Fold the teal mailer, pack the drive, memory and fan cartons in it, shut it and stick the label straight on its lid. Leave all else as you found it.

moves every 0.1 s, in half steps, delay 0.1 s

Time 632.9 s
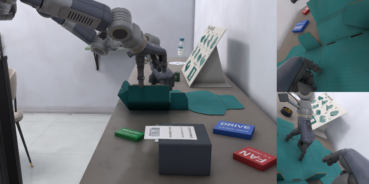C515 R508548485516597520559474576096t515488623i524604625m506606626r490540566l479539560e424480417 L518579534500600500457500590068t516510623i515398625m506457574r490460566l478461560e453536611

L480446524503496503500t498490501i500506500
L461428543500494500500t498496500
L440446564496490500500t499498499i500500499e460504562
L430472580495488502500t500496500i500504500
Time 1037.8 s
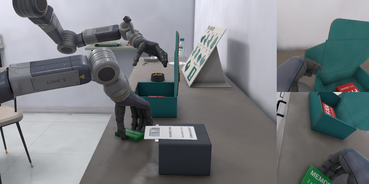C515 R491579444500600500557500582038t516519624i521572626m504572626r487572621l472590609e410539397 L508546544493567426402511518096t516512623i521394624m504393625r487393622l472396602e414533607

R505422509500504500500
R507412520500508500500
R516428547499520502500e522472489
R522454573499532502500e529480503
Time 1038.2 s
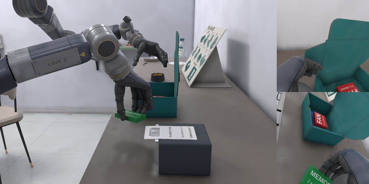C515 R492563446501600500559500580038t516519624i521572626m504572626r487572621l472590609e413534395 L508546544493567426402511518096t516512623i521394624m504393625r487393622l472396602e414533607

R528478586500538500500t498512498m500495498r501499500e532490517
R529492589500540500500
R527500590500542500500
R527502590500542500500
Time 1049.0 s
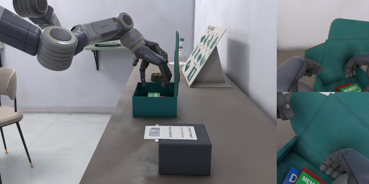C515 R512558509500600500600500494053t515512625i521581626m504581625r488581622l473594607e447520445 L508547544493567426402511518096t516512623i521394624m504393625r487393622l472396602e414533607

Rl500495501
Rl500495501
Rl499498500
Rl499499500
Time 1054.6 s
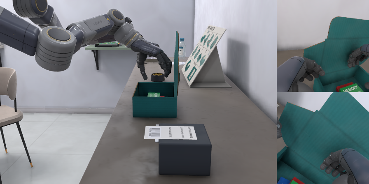C515 R513551507520598498598480493059t515510625i521584626m504584625r488584622l473587609e447521441 L509548543493567426402511518069t515494625i521412626m504408625r488407622l472405607e415533607

R504470495497500464500 L507514494t500501500i500498500m501500500r500504500l500504501
R504470495497500464500e495502468 L507514494t501493500i500502500m500500499l500501500
R506470496497500464500 L507514494t500499500m500503500
R506470496497500464500 L507514492l500501500
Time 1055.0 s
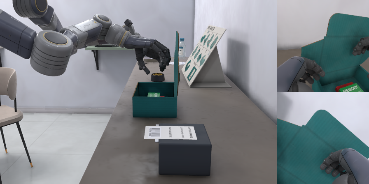C515 R514543506546589496588453494059t515510625i521584626m504584625r488584622l473587609e446523436 L510550541493567426402511518064t515491625i521413626m504413625r488414622l472412609e416534606

R504472495497500464500 L509514493t500495499
R506472496497502464500 L509514495t501484498i500506499m500503499
R506472496497502464500e496498477 L509512495t500499500i500500499m500501500
R506472496497500464500 L507512494t500507500i500499499m500499500
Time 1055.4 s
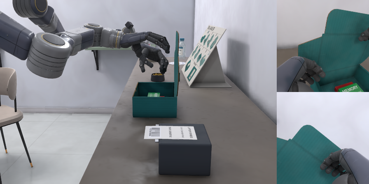C515 R515534504569572495572431495059t515510625i521584626m504584625r488584622l473587609e445524433 L510552538493567426402511518052t515483624i521416626m504416625r488415622l472413609e417535605

R509472495497500464500 L507514494i500498500
R510472496497500464500 L507514494t500505500
R517470494497500464500 L507514494
R528470494498500467500e504486484 L509514495
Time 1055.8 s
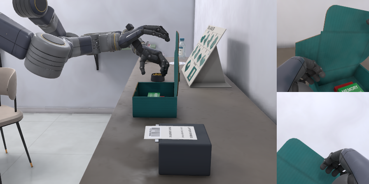C515 R516526503586550493550414497059t515510625i521584625m504584625r488584622l473587609e445524431 L511554537493567426402510518059t515490624i521416625m504416625r488415622l472413609e418536604

R545474494498500478500 L509512495
R555482496499500491500 L506510496
R539492498
hold
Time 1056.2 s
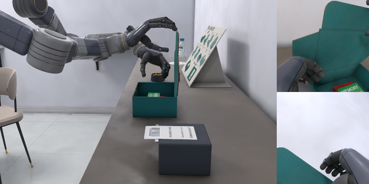C515 R525519501593535493535406498059t515510625i521584626m504584625r488584622l473587609e446521432 L512556535493567426402511518060t515491624i521416625m504415625r488415622l472413609e418537603

R503502503500500500500
hold
R506506502 L505506504
R512510503 L505518504
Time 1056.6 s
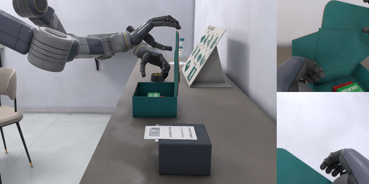C515 R526518501594535493534406497059t515510625i521584626m504584625r488584622l473587609e447520432 L512556535493567426402511518060t515491624i521416625m504415625r488415622l472413609e418537603

R516512504499500497500 L506532502
R516514502 L504538501500498500500e488508497
R516514502499500497500 L504534501e487506499
R510516502500500496500 L503524503
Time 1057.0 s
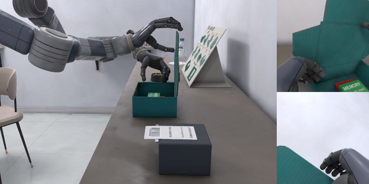C515 R529520501594533493533406498059t515510625i521584626m504584625r488584622l473587609e447520433 L512561535494566426402511517060t516491624i521416625m504415625r488415622l472413609e418539601

R506522502500500494500 Lt497500500
R507524503499500487500 Lt495501500
R509522504498500478500 Lt494502500m498502501
R505520504497500471500 Lm497502501
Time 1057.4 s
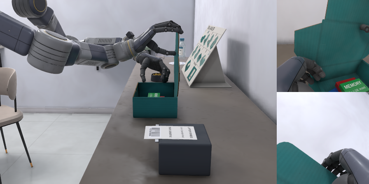C515 R529523500596527492527404498059t515510625i521584625m504584625r488585622l473587609e446522435 L512561535494566425402511517059t519490624i521416625m506415625r488415622l472413609e417539601

R500520504497500469500e496508509 Lt493502500
R498520506498500473500t499499500e497506507 Lt492502500
R498520506497500480500 Lt492502500m497502501
R494520504i500497500 Lt491502499m497502500
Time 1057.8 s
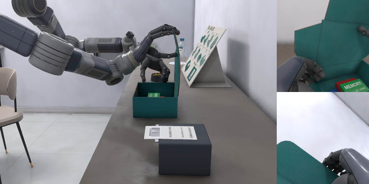C515 R528524500600505492505400500059t515511624i521586625m504584625r488587622l473587609e445524440 L512561535495566425402512517059t518490625i521416625m505415625r488415622l472413609e417539601

R490522504499500502500t500497500i500496500r500496499 Lm496502500
R485530505t500496500i500495500 Lt490502499
R481538505500502504500i499493500r500494500
R483548506t500499500i499491500r500492500 Lt490502500
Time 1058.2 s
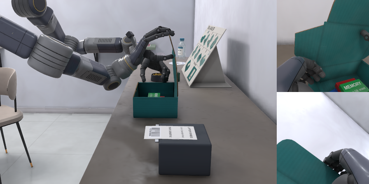C515 R524526501600501493501400500064t515509624i521590625m504586626r487590621l473589609e444526440 L512561535495566425402512517060t517490624i521416625m504415625r488415622l472413609e417539601

R487556506501500509500t500501500i500489500m500497499r500490500
R491556505502498518500i500487500r500489500
R492540503503500525500i500490500r500492500l500497500 Lt489503499m498503501
R493530502503500531500m500499500
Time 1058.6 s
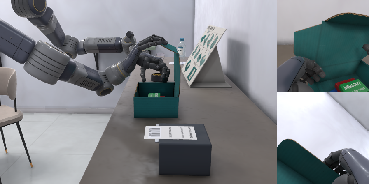C515 R518534501599507492507400500060t515509624i521583625m504584625r487584621l473589609e442530439 L512561535495566425402512517060t517490625i521416625m503416625r488415622l472413609e418539601

R495528502502500533500i500496501m500500501l499497500e495500459
R499528504503502536500r501497500l499500500 Lt488502499
R503526503502500538500l500501500
R507526503503500536500i500495500r501499500l500502500 Lt488503498
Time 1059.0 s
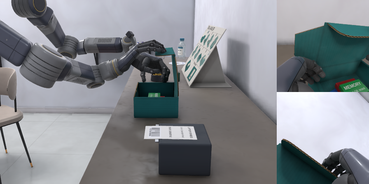C515 R515538502595529492529404498060t515509624i521584626m504585626r487582621l472585609e441531435 L512561535495566425402512516060t517490625i521416625m503416625r488415622l472413609e417539601

R510526502501500535500
R510524502501500530500r500503500 Lt487503498m499502500
R507516503502500522500r499504500
R503486503501500509500i500495499m500496499e502490479 Lt487502499
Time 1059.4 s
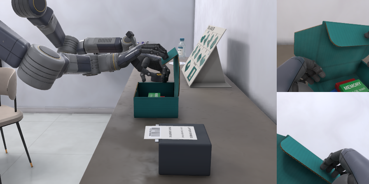C515 R515542501586550493550414496061t515509624i521584626m504587626r488581621l472587609e440531432 L512561535495566425402512516060t516491624i521416625m503416625r488415622l472413609e417539601

R499456504499500497500i500496499e507480477 Lm499501501
R503440503499500497500m500499500e509476478
R509440504501500503500i500501500m500501500e510476480 Lt486501499
R509462504500500504500i500502500
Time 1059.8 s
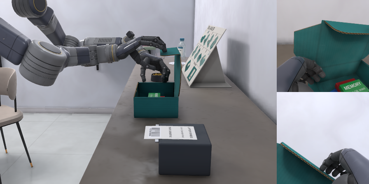C515 R514534502585552493552414496057t515509624i521580625m504583625r487584621l472587609e442528431 L512561535495566425402511516060t516491624i521416625m504416625r488415622l472413609e417539601

Ri500504500m500501500
hold
Lt485502498
hold
